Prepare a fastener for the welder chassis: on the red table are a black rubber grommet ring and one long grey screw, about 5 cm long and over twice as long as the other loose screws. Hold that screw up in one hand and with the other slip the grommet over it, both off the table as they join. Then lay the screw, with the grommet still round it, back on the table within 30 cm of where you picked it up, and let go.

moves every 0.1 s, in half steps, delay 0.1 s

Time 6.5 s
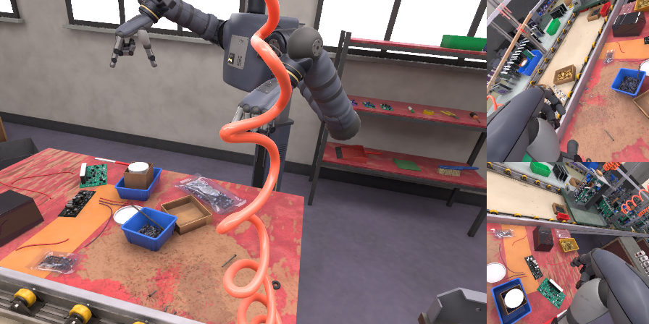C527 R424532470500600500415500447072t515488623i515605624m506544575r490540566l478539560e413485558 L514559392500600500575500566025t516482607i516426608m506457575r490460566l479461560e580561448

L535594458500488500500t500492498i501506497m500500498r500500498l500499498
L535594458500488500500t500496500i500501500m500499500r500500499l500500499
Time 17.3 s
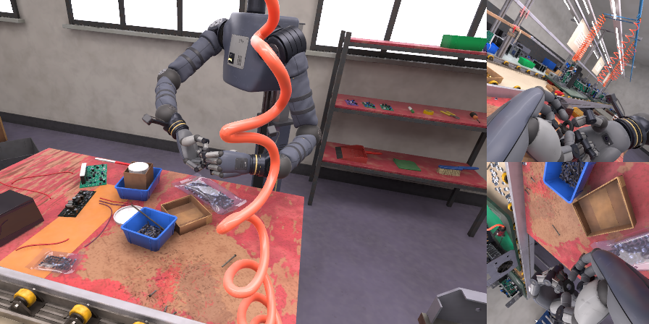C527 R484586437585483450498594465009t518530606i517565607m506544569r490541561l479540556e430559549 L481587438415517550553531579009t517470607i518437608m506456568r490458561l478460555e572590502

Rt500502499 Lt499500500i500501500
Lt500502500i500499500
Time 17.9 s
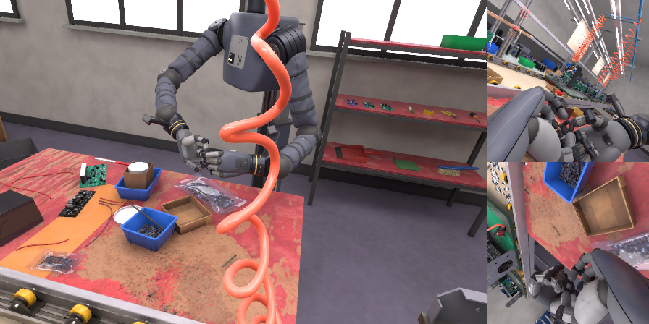C527 R484586437585483450498594465009t518531606i517565607m506544569r490541561l479540555e430559549 L481587438415517550553531579015t517474608i518434608m506456568r490458561l478460555e572590502

Lm500500505r500502503l501501503
Lm500500504r500501503l501501503
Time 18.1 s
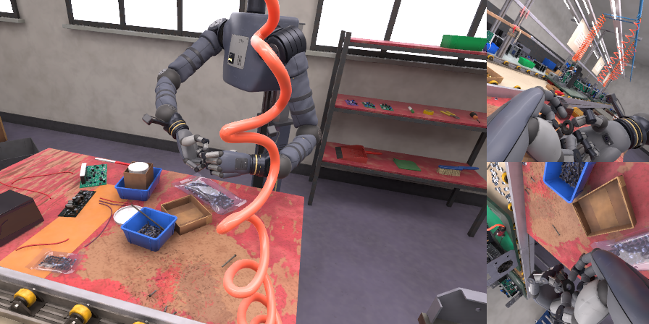C527 R484586437585483450498594465009t518531606i517565607m506544569r490541561l479540555e430559549 L481587438415517550553531579020t517477607i517430608m506456570r490459562l478460556e572590502

Lm500500503r500500502l500500502
R496500504 L509498494r500500502l500500502e511496495
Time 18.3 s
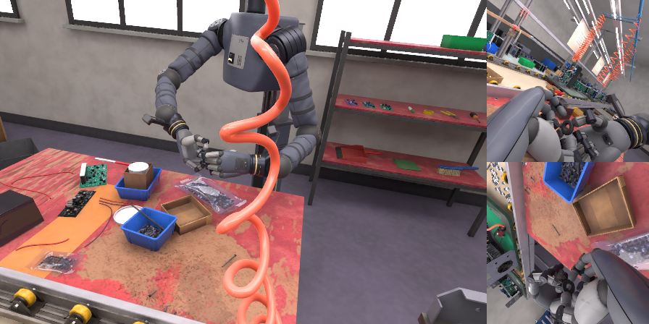C527 R484586437585483450498594465009t518531606i517565607m506544569r490541561l479540555e430559549 L481587438415517550553531579020t517478606i517429608m506456573r490460564l479461558e572590502

R487500510 L523494486e523490486
R481500512499498501500 L539494477500498497500
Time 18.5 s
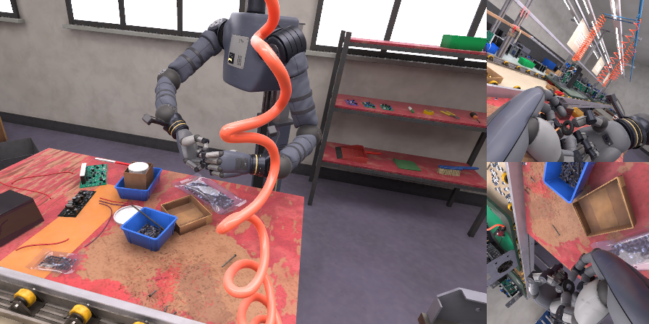C527 R484586438585483450498594465009t518531606i517565607m506544569r490541561l479540555e430560550 L482586438415517550553531579020t517478606i517429608m506456574r490460565l479461559e574589501

R479500512499498504500 L547494468503494492500
R480498511496496507500 L542500465504488485500
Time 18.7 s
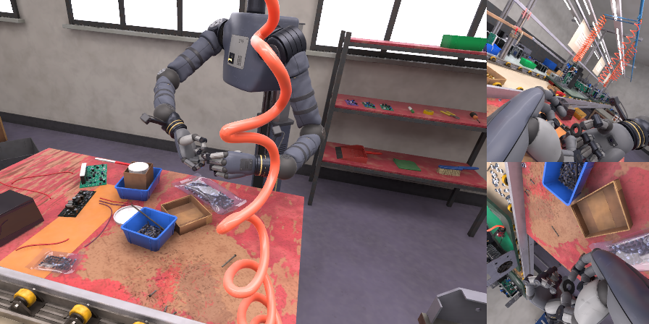C527 R481586439585483451498593464009t518531606i517565607m506544569r490541561l479540555e428559551 L487586435415519549552530580020t517478606i517429608m506456574r490460566l479461560e578587500

R480496508494494511500t500502499 L529506467503482477500
R479496507493494515500 L519512468505478473500
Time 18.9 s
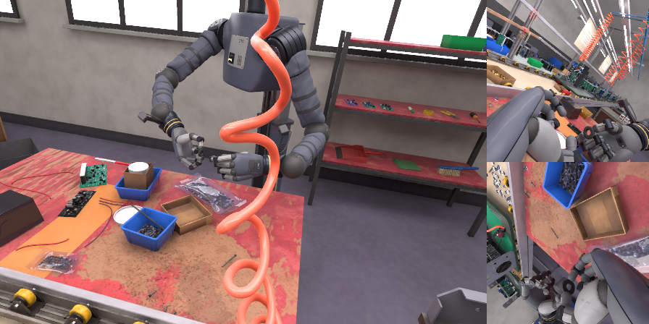C527 R480586440587485452495593463009t518531606i517565607m506544569r490541561l479540555e427559552 L491586430414524545550525583020t517478606i517429608m506456574r490460566l479461560e582585499

R479494504491492517500 L513514471506476472500
R480494500491492520500 L512516472506476472500
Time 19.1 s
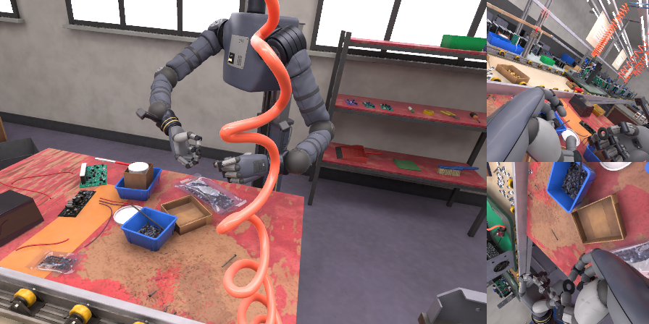C527 R477586441589489455491591460008t518531606i517565607m506544569r490541561l479540555e425557552 L493588427413532538545518588020t517478606i517429608m506456574r490460566l479461560e586582498

R480492500490492521500 L512514472506476472500
R480492500490490521500 L510514470505476470500
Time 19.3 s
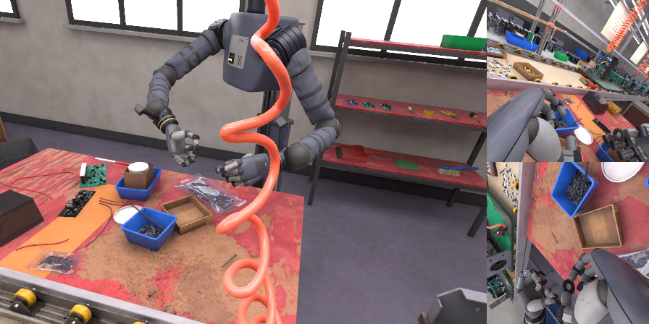C527 R475585441591495458485589456008t517531606i517565607m506544569r490541561l479540555e424555552 L494590423414541531538511592020t517478606i517429608m506456574r490460566l479461560e591578496

R480492500490490521500 L509514472505476470500
R482492501490490521500 L509514472506476472500
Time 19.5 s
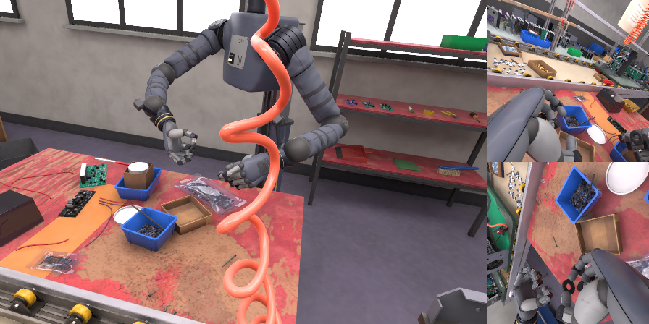C527 R473585441592500462480586452008t517531606i517565607m506544569r490541561l479540555e423553551 L495592420417550524531506595020t517478606i517429608m506456574r490460566l479461560e594575493

R482492501490490521500 L510512470506476472500
R480494500491492522500 L510514470506476472500
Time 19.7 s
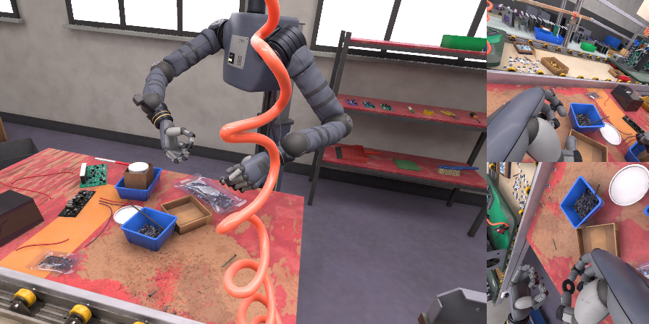C527 R471584441593506465475582448008t517531606i517565607m506544569r490541561l479540555e422552551 L497594417420558518523501597020t517478606i517429608m506456574r490460566l479461560e593575491

R479492501491492522500 L510514470506476472500
R482492501490490521500 L510514470506476469500
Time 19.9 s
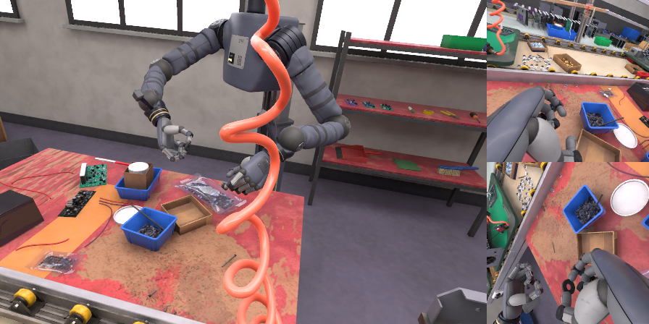C527 R469584441594513468470578445008t517531606i517565607m506544569r490541561l479540555e421549551 L498596413425565513514497599020t517478606i517429608m506456574r490460566l479461560e590578490

R482492501490490521500 L510514470506476469500
R480492500490490521500 L509514472505476470500
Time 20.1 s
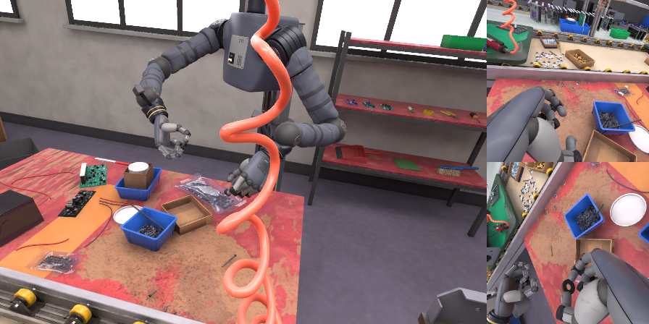C527 R467583441594519471466573441008t517531606i517565607m506544569r490541561l479540555e420548551 L499598410432573508505493600020t517478606i517429608m506456574r490460566l479461560e586580487

R482492501490490521500 L508514473505476470500
R482490501490492521500 L508514473505476470500
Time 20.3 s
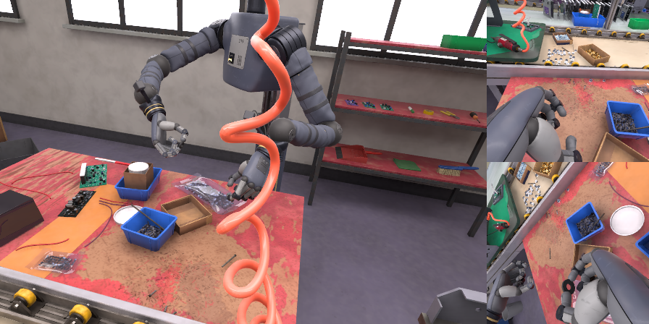C527 R465583442593526473463568437008t517531606i517565607m506544569r490541561l479540555e419546551 L500599407440580504495491599020t517478606i517429608m506456574r490460566l479461560e582582484

R482492501490492521500 L508514473508476470500
R483492500490490521500 L508514473508478470500
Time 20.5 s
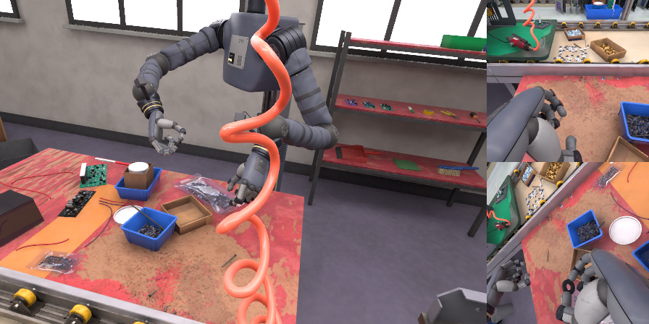C527 R463582442591533475459562433008t517531606i517565607m506544569r490541561l479540555e418544551 L502601404449586501485490598020t517478606i517429608m506456574r490460566l479461560e578583479

R483492500490490521500 L508514473505478470500
R483492503490490521500 L509514472505476470500
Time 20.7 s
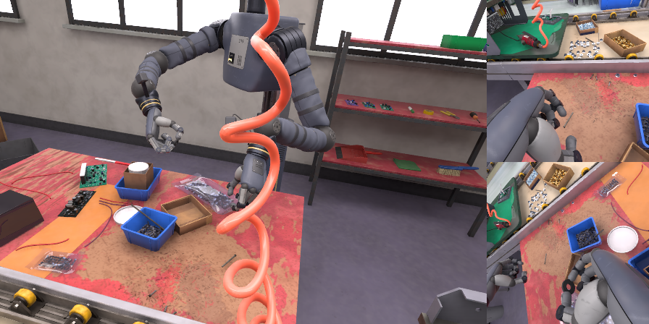C527 R461581442589539477457556429008t517531606i517565607m506544569r490541561l479540555e417542551 L503603400459591499475490596020t517478606i517429608m506456574r490460566l479461560e574583474

R480492503488490522500 L508514473506476472500
R482492501490490521500 L508514473506478472500
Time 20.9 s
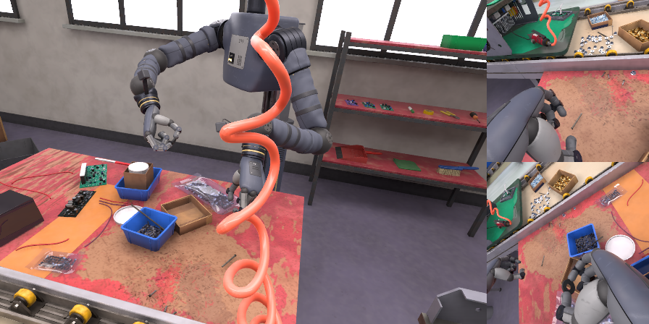C527 R459581442587545479456549425008t517531606i517565607m506544569r490541561l479540555e416541551 L504605397469595497465491593020t517478606i517429608m506456574r490460566l479461560e569583469

R484494501490492521500 L508514473506478469500
R484492501490492521500 L506520472506476469500
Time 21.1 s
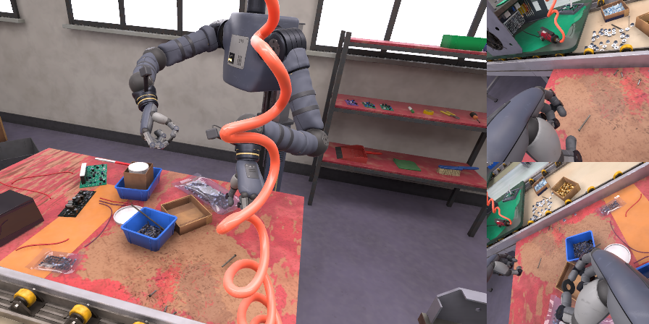C527 R457580442584550480455545423008t517531606i517565607m506544569r490541561l479540555e416540551 L505606395477597497459493591020t517478606i517429608m506456574r490460566l479461560e567583467

R484492501491492520500 L506532472506476472500
R486494503493492515500 L506548477505482479500
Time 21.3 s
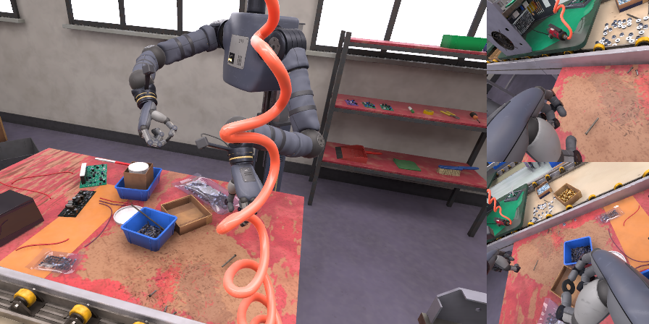C527 R455579442580557480454536419008t517531606i517565607m506544569r490541561l479540555e414538552 L507609391491600499448497585020t517478606i517429608m506456574r490460566l479461560e559582460

R489496503494494514500 L504564487502490487500e482502495
R493496501494496511500 L501566496500496494500
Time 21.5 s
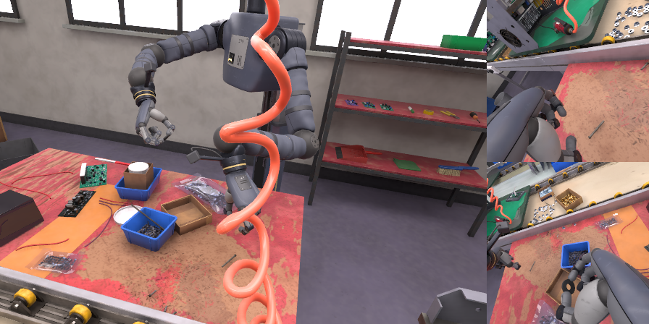C527 R453579443577560481454533417008t517531606i517565607m506544569r490541561l479540555e414537552 L507613389497600500444499583020t517478606i517429608m506456574r490460566l479461560e557582459

R496496501496496507500 L501550501
R496498501499498504500 L500530503500500500500
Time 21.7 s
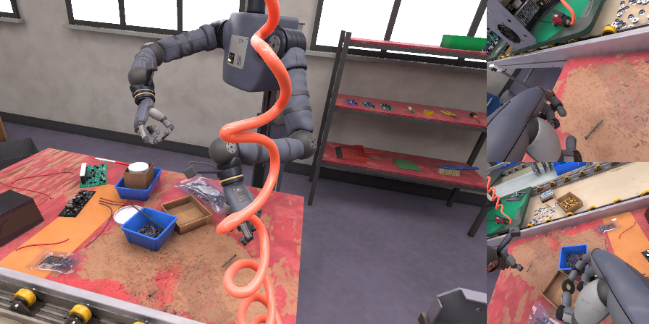C527 R452579443575563481454529416008t517531606i517565607m506544569r490541561l479540555e414536552 L508621389500600500442500582020t517478606i517429608m506456574r490460566l479461560e556582460

L500514500
hold
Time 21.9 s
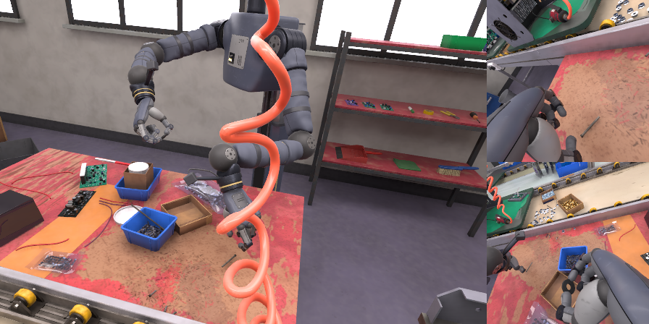C527 R452579443574565481454527415008t517531606i517565607m506544569r490541561l479540555e413536552 L508625389500600500442500581020t517478606i517429608m506456574r490460566l479461560e556583461

hold
hold
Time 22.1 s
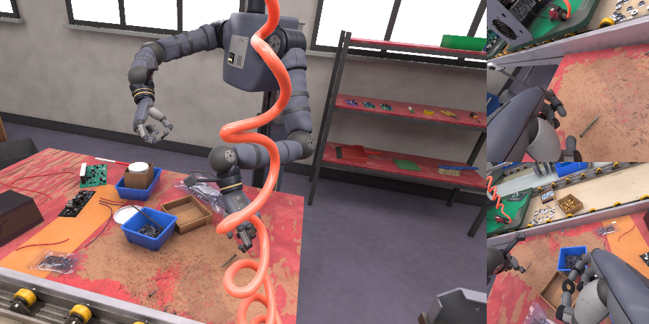C527 R452579443574565481454527415008t517531606i517565607m506544569r490541561l479540555e413536552 L508625389500600500442500582020t517478606i517429608m506456574r490460566l479461560e556583461

hold
L500514503500502500500t501496500i501504500
L500530503500504500500t501495500i501505500
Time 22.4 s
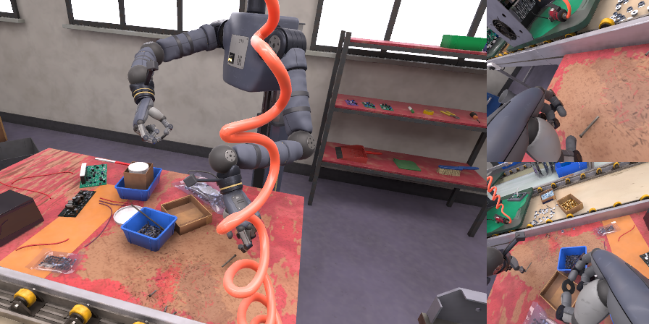C527 R452579443574565481454527415008t517531606i517565607m506544569r490541561l479540555e413536552 L508626389500600500443500582019t517477606i517430608m506456574r490460566l479461560e556583461

L500542503500504500500i501505500
L500542500500504500500t500497500i500505500
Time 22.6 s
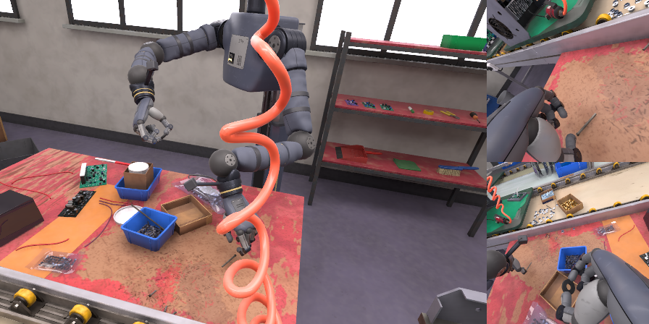C527 R452579443574565481454527415008t517531606i517565607m506544569r490541561l479540555e413536552 L508629389500600500444500583015t517474607i518433608m506456574r490460566l479461560e556584462

L500536500500504500500i500505500
L499526501t500498500
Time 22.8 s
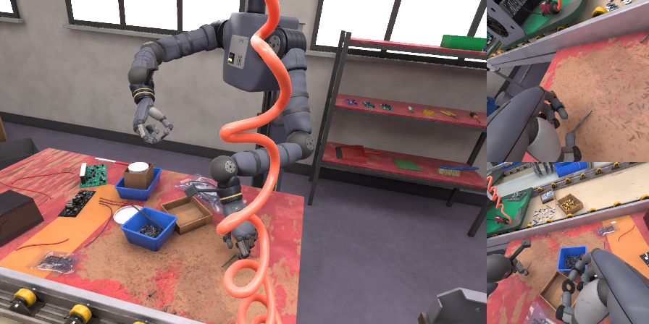C527 R452579443574565481454527415008t517531606i517565607m506544569r490541561l479540555e413536552 L508635389500600500445500584011t517472607i518436608m506456574r490460566l479461560e556585463

L499520501t500498500i500502500
L500516500t500497500
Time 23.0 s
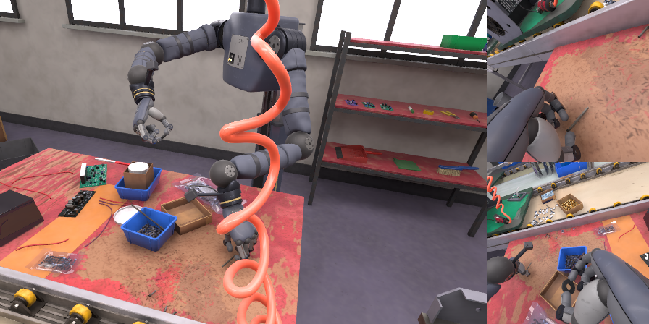C527 R452579443574565481454527415008t517531606i517565607m506544569r490541561l479540555e413536552 L507637389500600500445500584009t517471607i518438608m506456574r490460566l479461560e555585464

L500510500t500499499i500503499m500500499l500500499
Lt500498500i500500499m500500501l501500500
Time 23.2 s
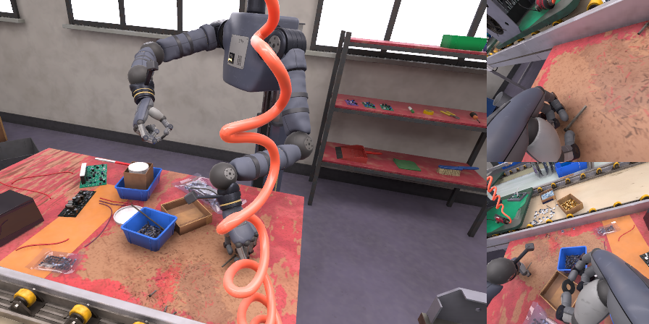C527 R452579443574565481454527415008t517531606i517565607m506544569r490541561l479540555e413536552 L508638389500600500445500584007t517469606i518438608m506456574r490460566l479461560e555585464

Lt500499499i500502499m500501500l500500499
Lt500499500i500499500m500500501l500500501
Lt500497500i500503501
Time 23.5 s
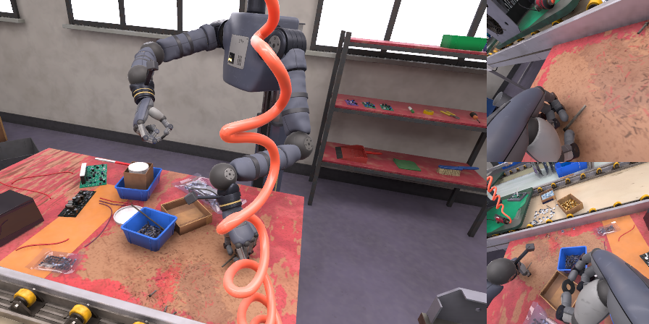C527 R452579443574565481454527415008t517531606i517565607m506544569r490541561l479540555e413536552 L507638389500600500445500584005t517468606i518439607m506457574r490460566l478461560e555585464

Lt500496501i500504501
Lt500496500
Lt500497500i500505500
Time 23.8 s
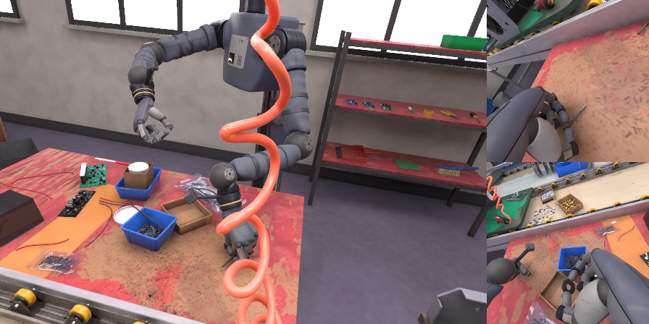C527 R452579443574565481454527415008t517531606i517565607m506544569r490541561l479540555e413536552 L508638389500600500445500584001t517465607i518442608m506457574r490460566l478461560e555585464

Lt500498500i501505500
Lt500498500i501505500
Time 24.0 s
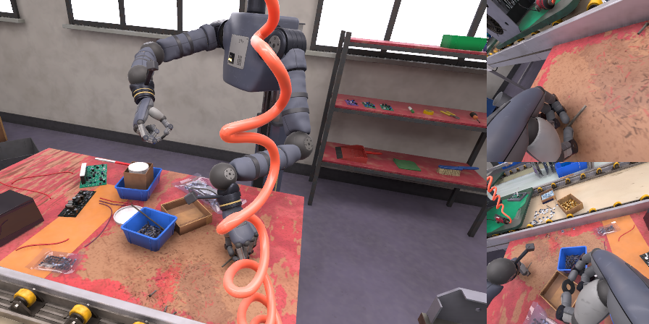C527 R452579443574565481454527415008t517531606i517565607m506544569r490541561l479540555e413536552 L508638389500600500445500584000t517464606i518443608m506457574r490460566l478461560e555585464

Lt500503500i501505500
Lt500500499i500502499m500500499l500500499
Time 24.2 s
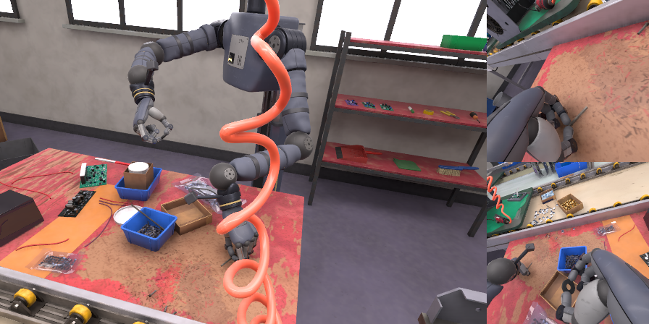C527 R452579443574565481454527415008t517531606i517565607m506544569r490541561l479540555e413536552 L508638389500600500445500584000t517463607i519447608m506456574r490460566l478461560e555585464

Lt500497498i500503498m500500497r500500497l501500497
hold
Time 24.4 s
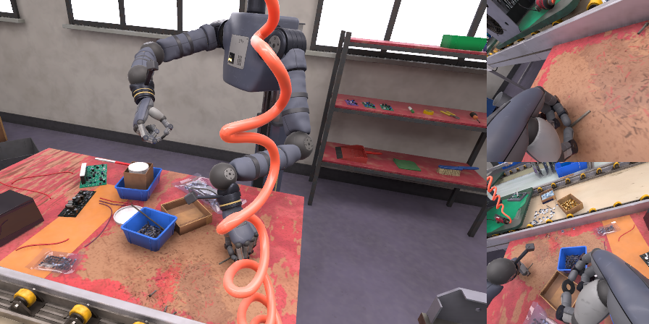C527 R452579443574565481454527415008t517531606i517565607m506544569r490541561l479540555e413536552 L508638389500600500445500584000t517464606i519448607m506456573r490460565l478461559e555585464

Lm500500497r500500497
Lt501497499i501503499m500500497r500500497l501500497
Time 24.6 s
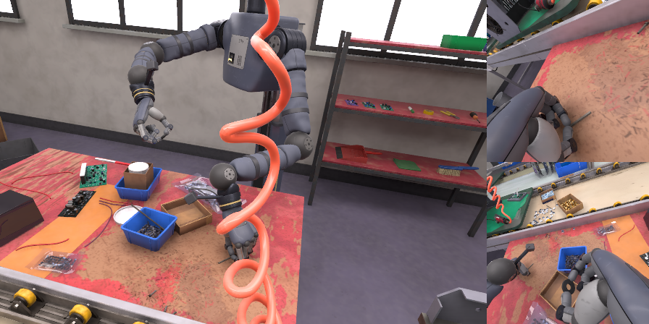C527 R452579443574565481454527415008t517531606i517565607m506544569r490541561l479540555e413536552 L507638389500600500445500584000t517463606i519448607m506456571r490460563l479461557e555585464

Lm500500497r500500497
Lm500500497
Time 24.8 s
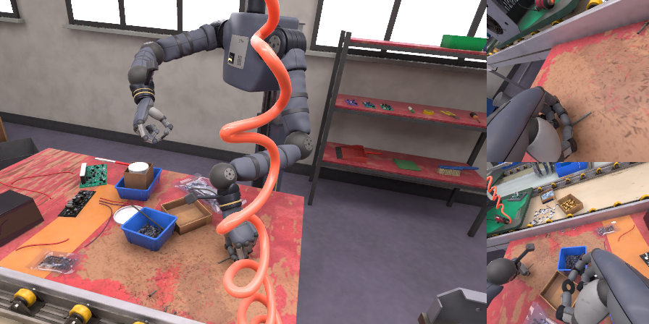C527 R452579443574565481454527415008t517531606i517565607m506544569r490541561l479540555e413536552 L508638389500600500445500584000t518463606i520448607m506456569r490460561l479461556e555585464

R504504499 L500492500t500496499m500500497r500499498l500500498
R509508497 L500480500
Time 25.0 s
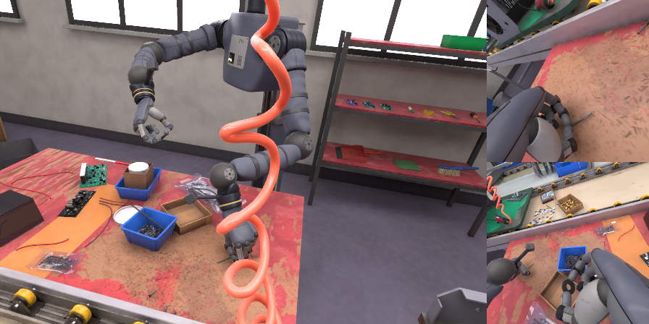C527 R452579443574565481454527415008t517531606i517565607m506544569r490541561l479540555e414536552 L507638389500600500445500584000t518463606i520448608m506456568r491460560l479461555e555585464

R511510497 L501470499i500504498m500500497r500499498l500499498
R513510499 L501464499e511492489
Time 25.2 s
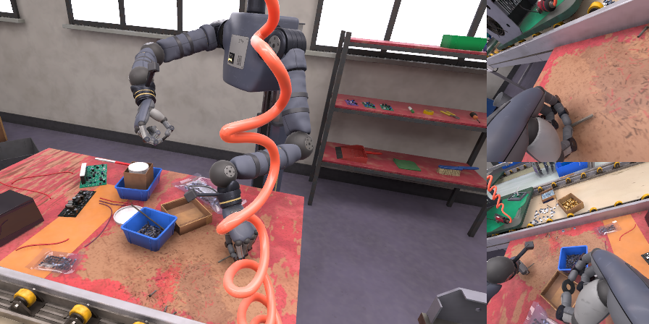C527 R453580442574565481454527415008t517531606i517565607m506544569r490541561l479540555e414536552 L507636389500600500445500584000t517462606i520448608m506456567r491460559l479461554e555585464

R514512497 L499446501
R514512497 L497430506500502503500m500499499r499499499l500499499
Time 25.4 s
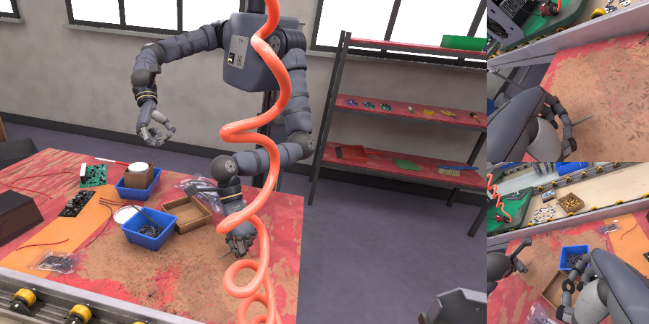C527 R455581442574565481454527415008t517531606i517565607m506544569r490541561l479540555e415537551 L507629389500600500445500584000t517462606i519448608m506456565r491459558l479460553e557584462

R514512497 L488424520498510510500
R514510497 L478432535498516518500
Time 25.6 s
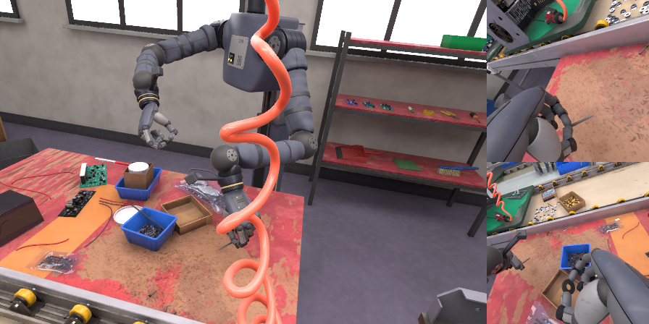C527 R456582442574565481454527415008t517531606i517565607m506544569r490541561l479540555e415537551 L507623390498600499447500585000t517462606i519448608m506456564r490459558l479459552e557583462

R513510499 L472452546497520525500
R511510497 L471472550497524528500
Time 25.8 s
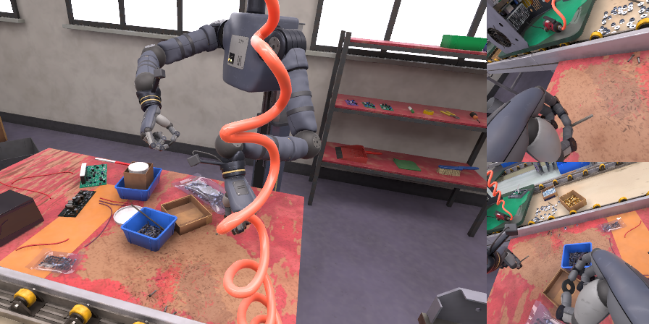C527 R458584441574565481454527415008t517531606i517565607m506544569r490541561l479540555e416538550 L503615395487599498455496589000t517462606i519448608m506455564r490458558l479459552e562584465

R509508497 L469482552497524528500e542504540
R507506499 L468484550495524530500e539502540
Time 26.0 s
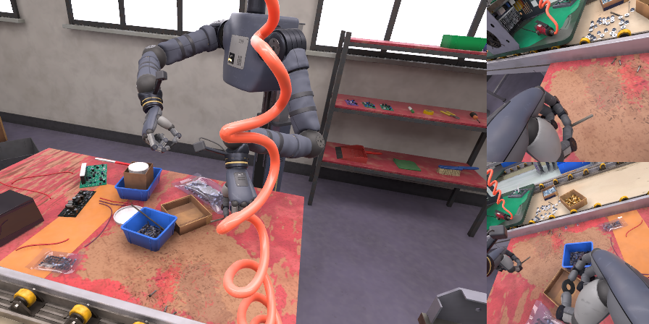C527 R458585441574565481454527415008t517531606i517565607m506544569r490541561l479540555e417539549 L499613401477597499464493593000t517462606i519448608m506455564r490458558l479459552e567584469

L467484549495524530500e537502544
L468484550494524528500e535502544
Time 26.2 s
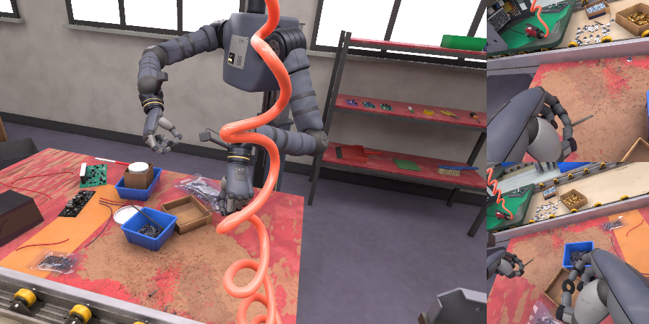C527 R459585441574565481454527415008t517531606i517565607m506544569r490541561l479540555e417539549 L495611407466594500473491596000t517462606i519448608m506455564r490458558l479459552e571585474

L467484552494522528500e533500543
R500500500 L467484552497522528500e532498542
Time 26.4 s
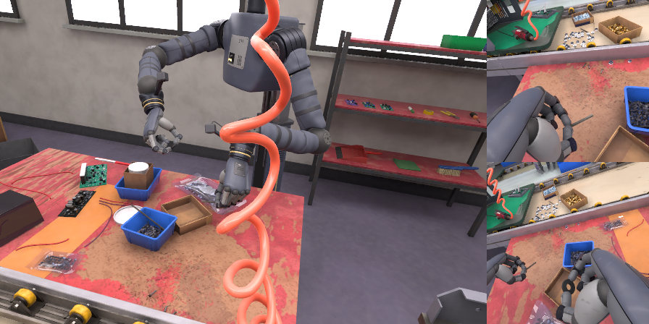C527 R459585441574565481454527415008t517531606i517565607m506544569r490541561l479540555e417539549 L491609412457590501483491598000t517462606i519448608m506455564r490458558l479459552e575585479

L467484549497524528500
L468484548495524530500
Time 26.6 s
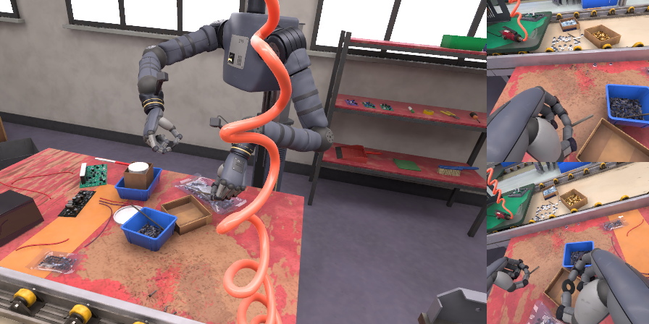C527 R459585441574565481454527415008t517531606i517565607m506544569r490541561l479540555e417539549 L487607418448585504492491599000t517462606i519448608m506455564r490458558l479459552e578584483

L468484550495524530500
L468486550495524530500
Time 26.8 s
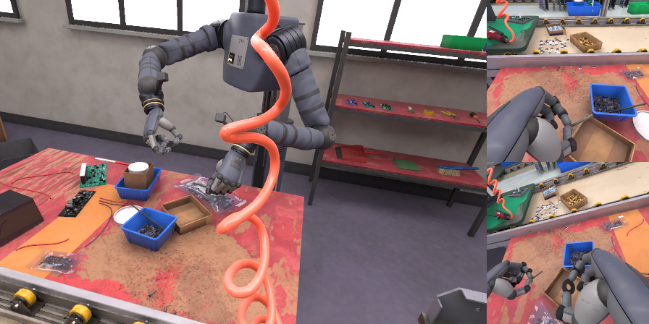C527 R459585441574565481454527415008t517531606i517565607m506544569r490541561l479540555e417539549 L484605423439579507502492600000t517462606i519448608m506455564r490458558l479459552e581583487

L467486549495524530500
L465484548495524530500
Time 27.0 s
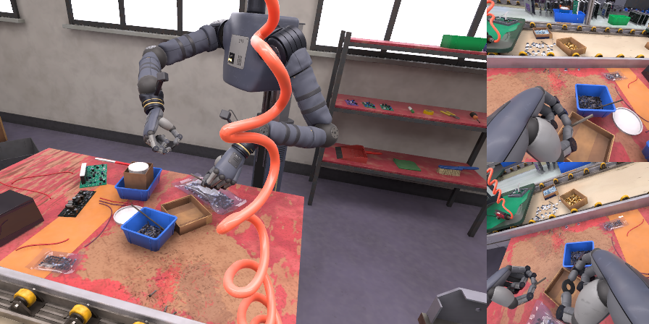C527 R459585441574565481454527415008t517531606i517565607m506544569r490541561l479540555e417539549 L481604427433574511510494599000t517462606i519448608m506455564r490458558l479459552e582583488

L463480545497520525500
L463478539497516520500
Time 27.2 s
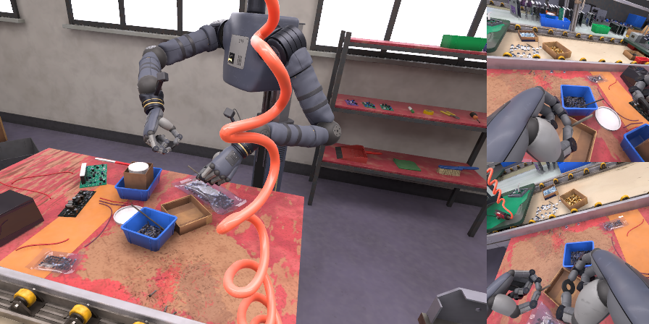C527 R459585441574565481454527415008t517531606i517565607m506544569r490541561l479540555e417539549 L476601434426565517520498598000t517462606i519448608m506455564r490458558l479459552e585581491

L466476525498510513500
L473478512
